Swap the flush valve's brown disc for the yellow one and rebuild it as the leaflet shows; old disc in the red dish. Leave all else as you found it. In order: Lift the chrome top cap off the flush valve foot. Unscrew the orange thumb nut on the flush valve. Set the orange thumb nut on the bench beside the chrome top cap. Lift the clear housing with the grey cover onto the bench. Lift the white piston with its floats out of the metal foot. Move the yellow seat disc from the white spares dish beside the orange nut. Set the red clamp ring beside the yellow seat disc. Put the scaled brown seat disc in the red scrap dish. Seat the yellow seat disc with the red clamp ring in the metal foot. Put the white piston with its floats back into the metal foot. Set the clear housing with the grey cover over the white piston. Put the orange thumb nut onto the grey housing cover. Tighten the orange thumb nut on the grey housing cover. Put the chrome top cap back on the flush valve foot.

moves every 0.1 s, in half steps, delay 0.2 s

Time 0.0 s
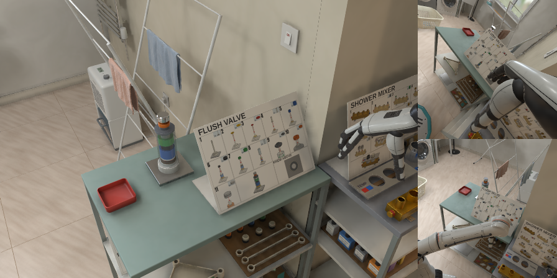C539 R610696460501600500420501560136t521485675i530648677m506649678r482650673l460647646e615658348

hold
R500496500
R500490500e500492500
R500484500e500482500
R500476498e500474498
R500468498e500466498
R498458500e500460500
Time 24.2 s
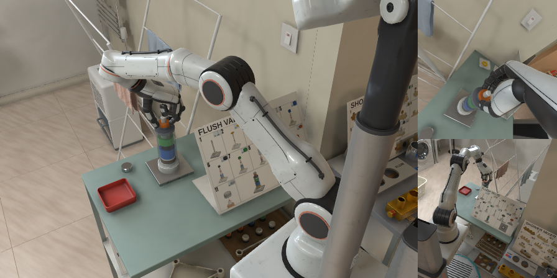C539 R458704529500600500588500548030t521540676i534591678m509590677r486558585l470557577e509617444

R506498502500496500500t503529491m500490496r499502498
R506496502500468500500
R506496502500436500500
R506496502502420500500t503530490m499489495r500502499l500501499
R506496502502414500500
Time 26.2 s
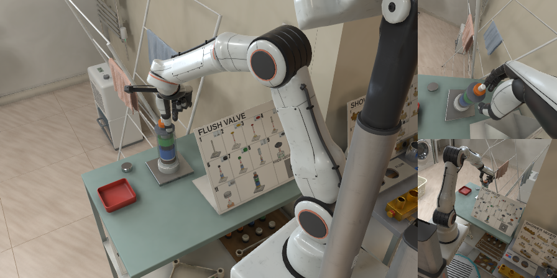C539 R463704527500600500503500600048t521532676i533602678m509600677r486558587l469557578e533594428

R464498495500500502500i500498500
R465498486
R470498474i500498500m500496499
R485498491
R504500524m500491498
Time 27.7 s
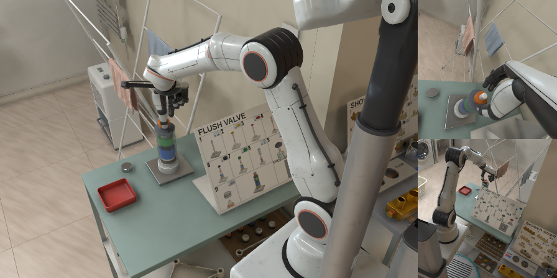C539 R461704533500600500503500600052t522528677i534601678m509601678r486557594l470556584e531596432

R516498443t501502500
R516496437t502498500
R505498464
R490498501
R475500518t501499500
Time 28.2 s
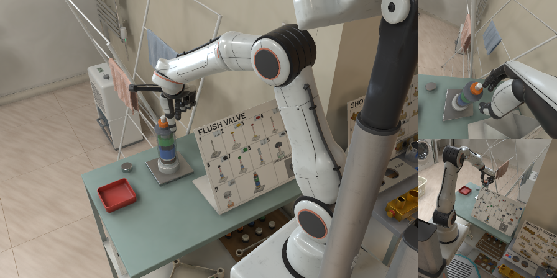C539 R467704525499600500502500600046t520534677i534601678m509601678r486557594l470556584e536592426

R467500514
R462498505i500499499
R462498499
R462498497
R463498493
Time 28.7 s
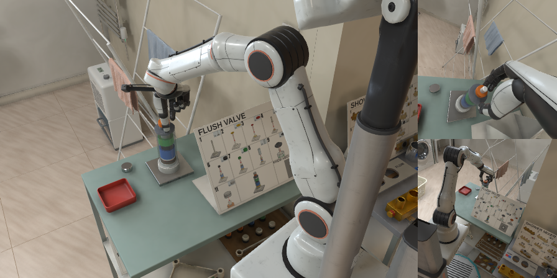C539 R460704527500600500503500600049t521532676i534603679m509601678r486557594l470556584e531594429

R467498484
R470498476
R485500491m500494498
R504500524m499492497
R516500551m499492498
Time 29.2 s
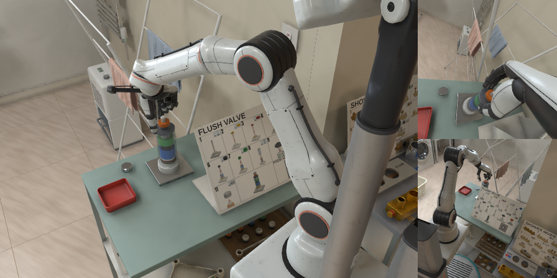C539 R451703525500600500503500600051t521532676i534601678m509607679r486557594l470556584e527597430

R518498561m500496499
R523496536m500501501
R528498498
R539498481m500503501
R547498489t494503499
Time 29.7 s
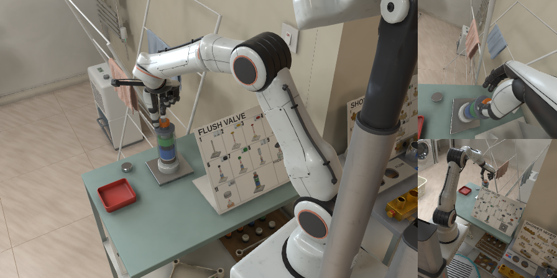C539 R453704535500600499502501600050t524529677i534601678m509599677r486557594l470556584e526599435

R549498507t494504499
R542498523t495506499
R530498506t497507499
R522498472t499507500
R513498459t501502500
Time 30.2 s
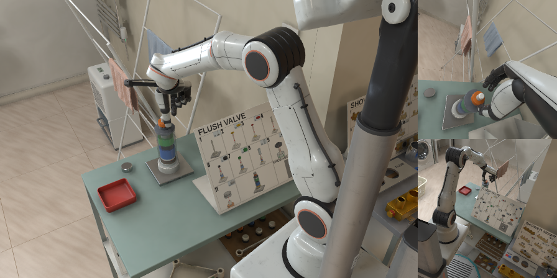C539 R463703534500600500503500600051t520529677i534601678m509601678r486557594l470556584e532596432

R506498477t502498500
R502500494t502497500
hold
hold
hold
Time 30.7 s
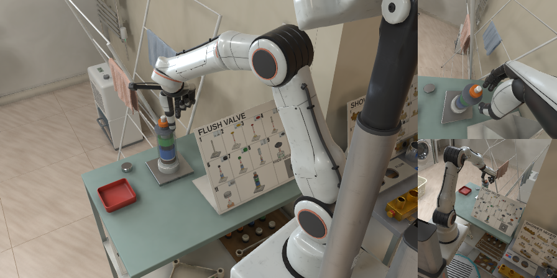C539 R466704530500600500502500600047t520533676i534601678m509601678r486557594l470556584e534593429

R508496473
R513496455
R500496474
R485500509
R469502520
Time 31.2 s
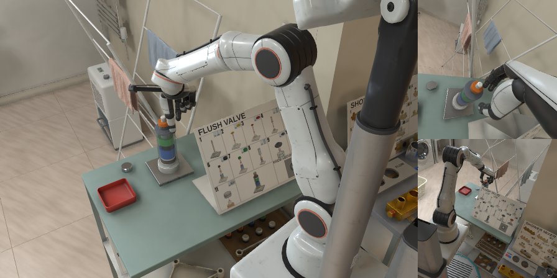C539 R467703525500600500502500600048t521532676i534601678m509601678r486557594l470556584e536592426

R463500513
R462498503i500500501
R464498497
R462498495i500497500
R463498493
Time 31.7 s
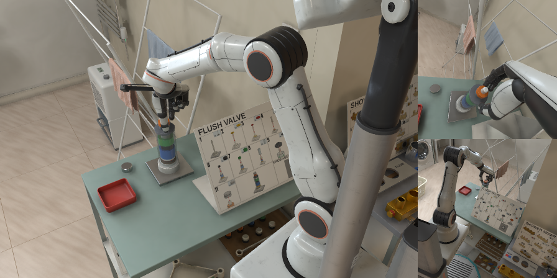C539 R460703527500600500503500600049t521532676i534603678m509601678r486557594l470556584e531595429

R467500482m500496499
R474498478i500501500
R492500503i500501500m500493499
R509500535m500491498
R518500557m500492498
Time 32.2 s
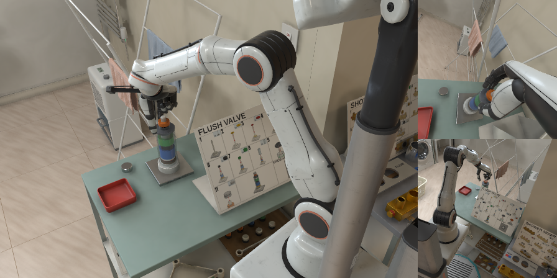C539 R450703525500600500503500600051t521532676i534600678m509607679r486557594l470556584e527597430

R520498557m500499500
R524498522m500502501
R531496488t500502500m500503501
R543498483t497504500m500502500
R548498495t495504500
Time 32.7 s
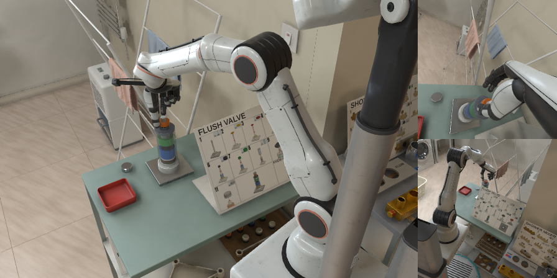C539 R453703535500600499502501600051t524529677i534601678m509599678r486557594l470556584e526599434

R545500513
R538500521t496507499
R528498494
R519498459t499507499
R516496439t501500500
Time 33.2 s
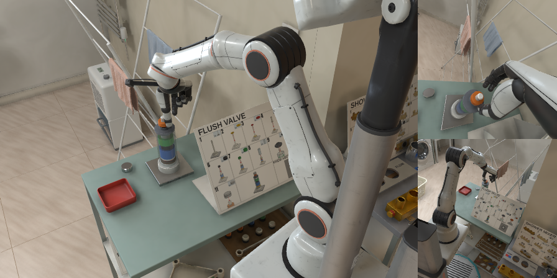C539 R464703535500600500503500600051t520529677i534601678m509601678r486557594l470556584e532596432

R512496443t502498500
R498498478t502497500
R483500511
R471500518
R467500510
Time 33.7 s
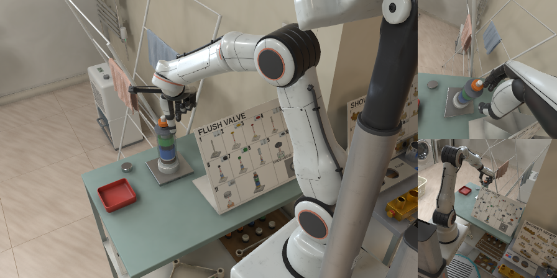C539 R466703524499600501503499600047t521533676i533602678m509601678r486557594l470556584e536592425

R464498503i501499500
R464498499
R461498493i500497499
R463498491
R469498482i499500500
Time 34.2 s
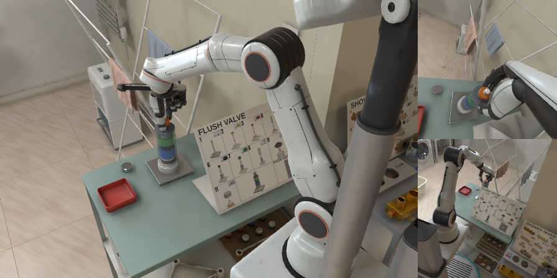C539 R457703527500600500503500600049t521532676i534602678m509602678r486557594l470556584e530595429

R474498478i500501500m500495499
R492498505m500493499
R511500537m500491498
R518500557m500493498
R520496555m500499500
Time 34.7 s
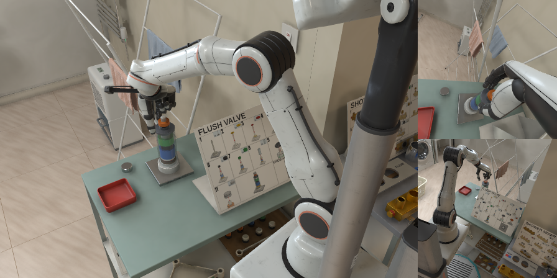C539 R450703526500600500502500600049t521532676i534601678m509604679r486557594l470556584e526597430

R524496520m500502500
R531496486m500503501
R543498481
R550498494t495503500
R545500515t494504499
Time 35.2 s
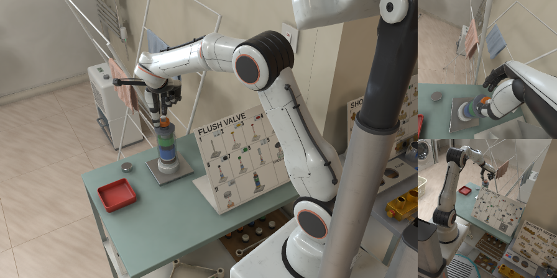C539 R455703533500600499503501600050t525530677i534601678m509600677r486557594l470556584e527598433

R538500521t495506499
R528498494t497507499
R521496458t500506500
R516496439t502500500
R512498443t503498500
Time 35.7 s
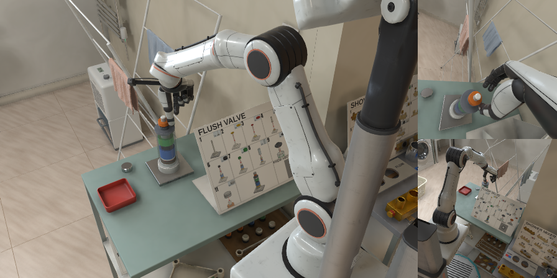C539 R465703534500600499502501600047t518533676i534601678m509601678r486557594l470556584e533595431

R498500476
R485500509
R471500518
R465498511i500500501
R462498503
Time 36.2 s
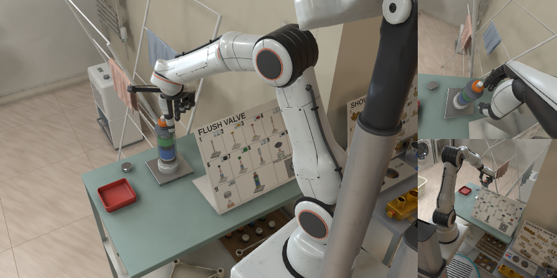C539 R465703525500600500503500600047t521532676i533601678m509601678r486557594l470556584e535592426

R464498499i500498500
R464498495
R465498490
R469498480
R474498478m500496499
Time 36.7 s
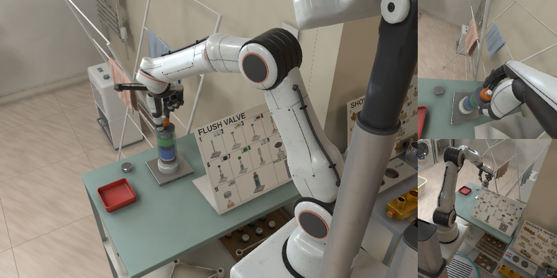C539 R455703527500600500503500600049t521533676i533601678m509603679r486557594l470556584e529596430

R492500505m500493498
R509500537m499491498
R518498557m499493498
R522496555m500499500
R525498520m500502501
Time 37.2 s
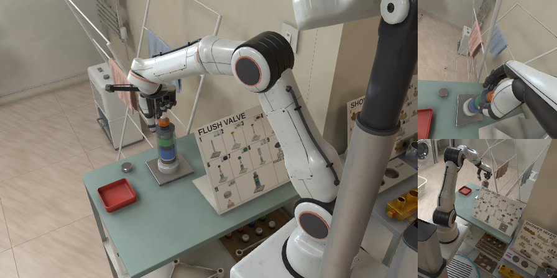C539 R451703528500600500502500600047t521532676i533601678m509600678r486557594l470556584e526598432

R531498488
R543498481t495503500m500502500
R548498495t494503500m500501500
R547498515t493504500
R538498521t495506499
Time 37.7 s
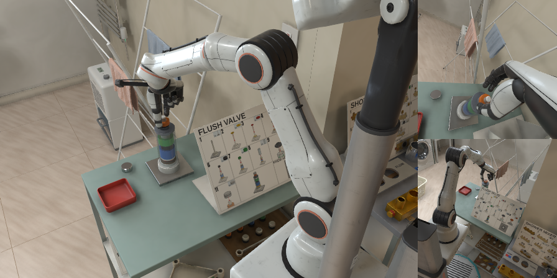C539 R457702532500600500503500600051t525529677i533601678m509601678r486557594l470556584e529597432

R528500494t497507499
R519498463t500506499
R509496463t502500500
Rt503498500
hold
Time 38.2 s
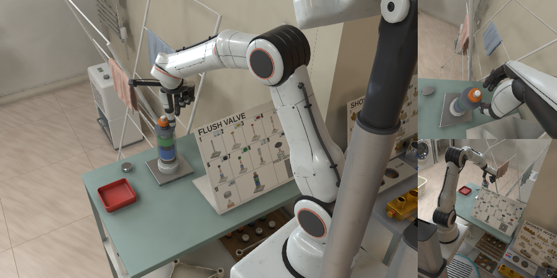C539 R466703531499600500502500600046t518534676i533601678m509601678r486557594l470556584e534594430

R502500500
R504498494
R508498473
R511498457
R500496476
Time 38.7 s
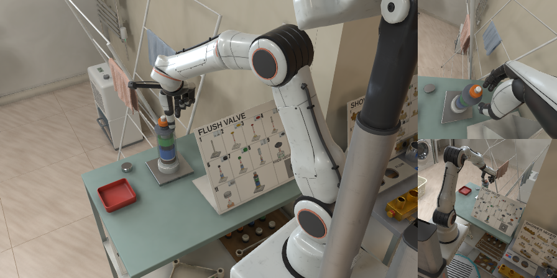C539 R466703529500600500503500600048t521532676i533601678m509601678r486557594l470556584e535593428

R485498509
R471500520
R465500511
R462498503i501500500
R462498499
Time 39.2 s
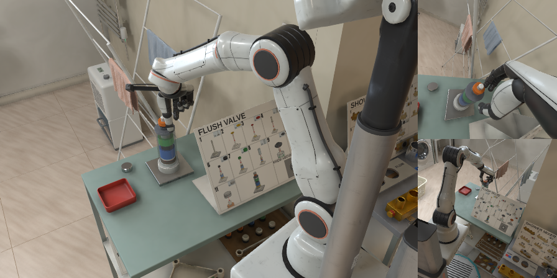C539 R464703527500600500503500600048t521532676i533601678m509601678r486557594l470556584e534593427

R464498495i501498500
R465498490
R469498482
R474498478i499500500m500495499
R492498503m500493498
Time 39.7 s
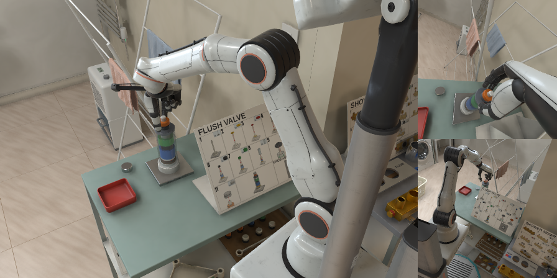C539 R453702527500600500503500600050t521532676i534601678m509605679r486557594l470556584e528596430

R509500535m500491498
R518500557m500492498
R522498555m500499500
R525496520m500502501
R531496488
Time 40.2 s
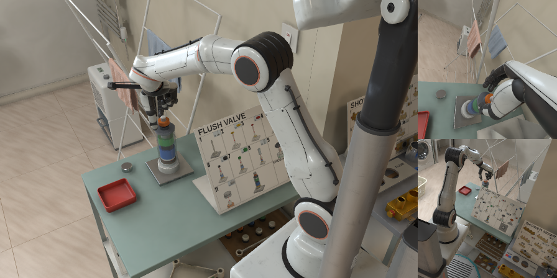C539 R452703532500600500502500600046t521532676i533601678m509599677r486557594l470556584e526599433

R543498483m500502500
R548498497t495503500
R545498515t494504500
R538498521t495506499
R528500494t498507499
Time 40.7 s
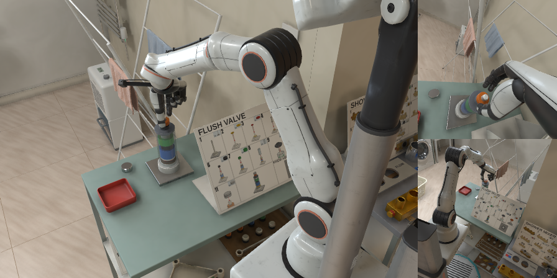C539 R460702532500600500503500600052t523528677i533601678m509601678r486557594l470556584e530596432

R521498458t500506499
R516496437t502500500
R512496443t502498500
R500498476
R485500509
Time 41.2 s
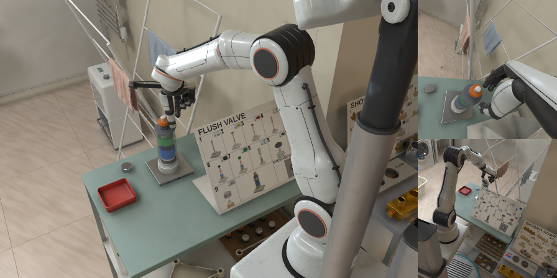C539 R466702528499600500502500600046t519534676i533601678m509601678r486557594l470556584e535592427

R471500518
R465500511
R462498503
R464498499i501498499
R463498493
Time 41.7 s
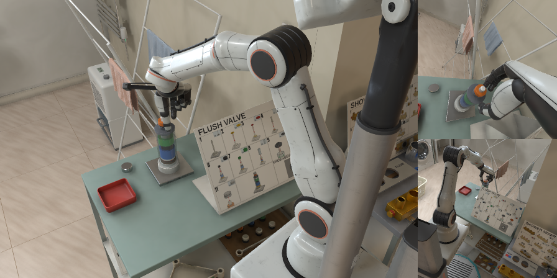C539 R461702527500600500503500600049t521532676i533602678m509601678r486557594l470556584e533594428

R465498490
R469498482
R474498478m500495499
R492498503m500493499
R510500531m500491498
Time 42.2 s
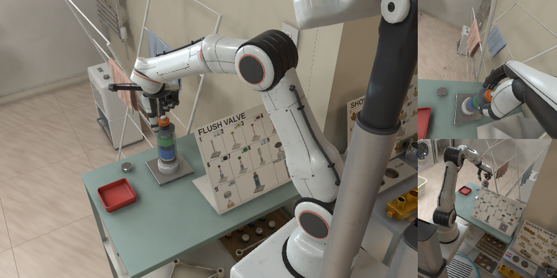C539 R452702526500600500503500600050t521532676i534600677m509606679r486557594l470556584e527597430

R526500532i500501501m499493499
R539498513m500498500
R550496500m500502500
R560498498m500503500
R554498500
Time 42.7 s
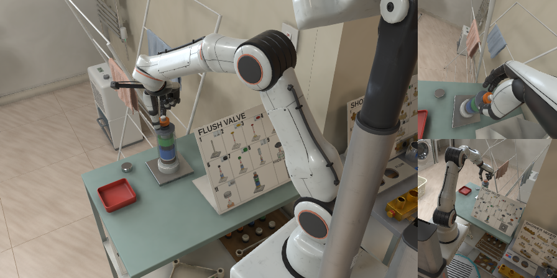C539 R454702530500600500502500600046t521532676i534601678m509598677r486557594l470556584e528597431

R540498495
R526498474
R517498457
R500498476
R485500509
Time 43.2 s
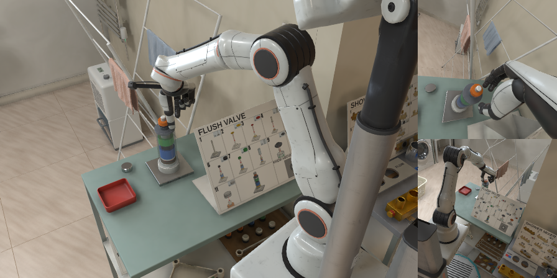C539 R466702527499600500502500600048t521532676i534601678m509601677r486557594l470556584e535592427

R469500520i500499499
R461498513
R460498503
R462498499i500498500
R464498495i500497500
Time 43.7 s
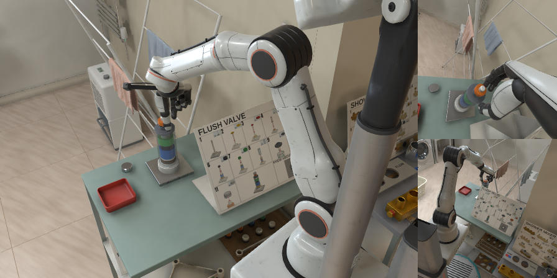C539 R462702527500600500503500600049t521532676i534603678m509601677r486557594l470556584e533594428

R463498491i500497500
R467500482i500499500
R476500480i500501500
R494500504i500501500m500493499
R512500533t501502500i500498500m500497499
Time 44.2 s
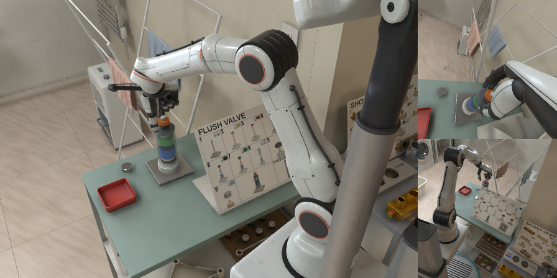C539 R451702526500600500502500600050t521532676i534600678m509606679r486557594l470556584e527596430

R532500532t501503500i500498500m500498499
R543498513t501512498i499493499m500496499r500500496l500500497
R538496499t502522495i499489498m499490497l501500496
R524496496t500500501i500497501m500497501r500500501l500500501
R512498499t499493502i501503501m500495502
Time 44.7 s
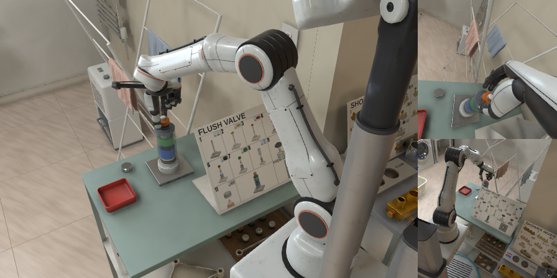C539 R455702530500600500502500600042t522537676i533598678m509601677r486557593l470556584e529596431

Rt498504499i499497499m500498500r500500501l500500501
Rt501523494i499488497m499490496r500500496l501501496
Rt502527493i498486497m499490496
R502494500t502520495i499488498m500493498r500500496l501501496
R502490500t502522493i498486496m500492497r500500496l501501497
